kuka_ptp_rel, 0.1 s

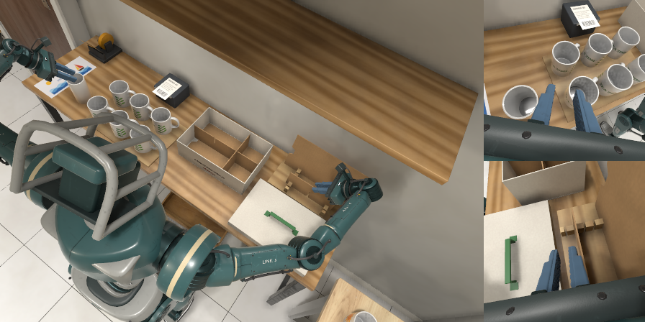R joints 69 50 -51 41 -76 100 -96, 546 -418 155, 5 64 -76, 100 -6 1, 14. L joints 28 102 -42 70 -33 66 -77, 407 609 215, 55 -40 -73, -59 -81 0, 28. Torso joints 383. Base. Camera -72 -333 1149, 48 18 -86, 51 -85 11

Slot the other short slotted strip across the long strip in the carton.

R: PTP_REL {A1 0.42, A2 -1.96, A3 -0.49, A4 -2.68, A5 -0.66, A6 -0.67, A7 -1.18}
L: PTP_REL {A1 0.04, A2 0.09, A3 -0.12, A4 0.07, A5 0.11, A6 -0.04, A7 -0.06}
